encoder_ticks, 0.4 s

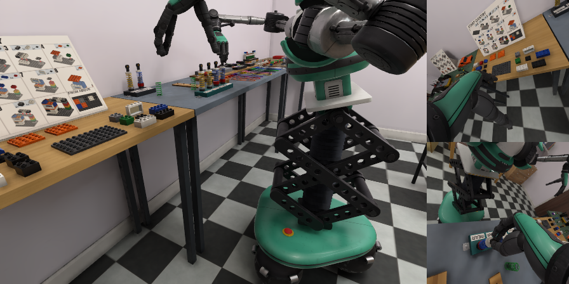R joints 124 59 -103 91 137 -96 -92, 469 -236 938, 0 0 -100, -59 81 0, 6, tips 15 35 125, 24 57 125, 7 55 126, -10 40 66, -21 40 59. L joints 120 114 -68 130 92 -89 27, 361 431 1021, -1 -1 -100, -98 -19 1, 96, tips 15 12 123, 21 -106 124, 4 -106 125, -13 -107 122, -28 -104 102. Torso joints 148. Base. Camera 139 951 1042, 29 -87 -41, -95 -30 -3
3462,2722,877,3088,3610,957,1007,6,15,35,125,24,57,125,7,55,126,-10,40,66,-21,40,59,3411,3343,1273,3529,3096,1037,2358,96,15,12,123,21,-106,124,4,-106,125,-13,-107,122,-28,-104,102,148,0,0,2048

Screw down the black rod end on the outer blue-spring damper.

3506,2812,846,3178,3584,1105,1223,0,16,44,122,23,53,125,6,50,124,-10,40,64,-21,39,58,3412,3343,1275,3530,3097,1035,2359,96,15,12,123,21,-106,124,4,-106,125,-13,-107,122,-28,-104,102,148,0,0,2048
